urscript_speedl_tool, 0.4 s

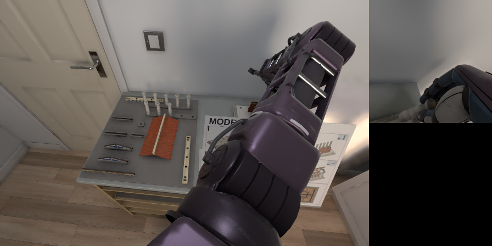R 398 485 585, 12 99 4, 81 -13 58, 9, tips 13 28 105, 20 47 106, 5 50 105, -8 34 53, -18 34 48. Base. Head -56 50. Camera 614, 0 77 64, 100 0 0

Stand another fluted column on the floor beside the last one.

speedl(in_tool([-0.026, 0.019, 0.050, 0.12, -0.03, 0.14]), a=5)
rq_move(255)
set_thumb([0.000, 0.000, 0.000])
set_index([0.000, 0.000, 0.000])
set_middle([0.000, 0.000, 0.000])
set_ring([0.000, 0.000, 0.000])
set_little([0.000, 0.000, 0.000])
set_base([0.000, 0.000, 0.000])
set_head([0.00, 0.00])
